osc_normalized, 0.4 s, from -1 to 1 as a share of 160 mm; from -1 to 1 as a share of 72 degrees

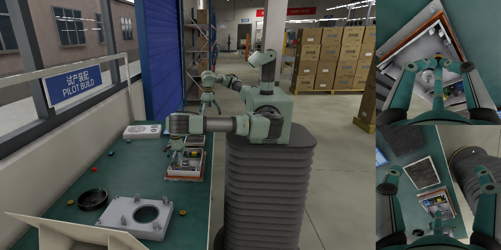R 325 -344 1044, 1 1 -100, -63 78 0, 142, tips 0 -82 147, 71 41 146, -71 41 146. L 479 19 878, -1 0 -100, 100 -4 -1, 4, tips 0 11 145, 10 -6 144, -7 -4 144. Base. Camera 257 1143 1545, 13 -92 -36, -99 -12 -3

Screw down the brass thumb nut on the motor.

[0.000, 0.000, 0.000, 0.000, 0.000, 0.000, -1.00, 0.000, 0.000, 0.000, 0.000, 0.000, 0.000, 0.000, 0.000, 0.000, 0.002, -0.001, -0.003, 0.005, 0.004, 0.651, 0.85, 0.000, 0.000, 0.000, 0.000, 0.000, 0.000, 0.000, 0.000, 0.000, 0.000, 0.000, 0.000]
